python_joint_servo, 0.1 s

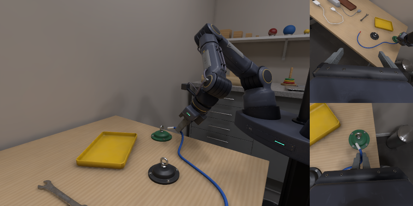R joints -9 58 28 95 -82 78 -48, 515 -88 859, 32 -48 -82, -80 -60 3, 7. L joints 31 -3 -7 121 52 41 84, 420 340 1024, 70 -35 -62, -33 -93 15, 110. Torso joints 484. Camera 790 493 1118, -27 -93 -24, -96 28 2
right.servo_j([-0.161, 1.012, 0.482, 1.656, -1.437, 1.366, -0.834])
right.gripper.move(0.007)
left.servo_j([0.540, -0.061, -0.121, 2.107, 0.902, 0.721, 1.470])
left.gripper.move(0.110)
torso.move(0.484)

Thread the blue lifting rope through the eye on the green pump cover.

right.servo_j([-0.149, 1.025, 0.472, 1.667, -1.479, 1.350, -0.857])
right.gripper.move(0.000)
left.servo_j([0.540, -0.062, -0.120, 2.106, 0.901, 0.722, 1.471])
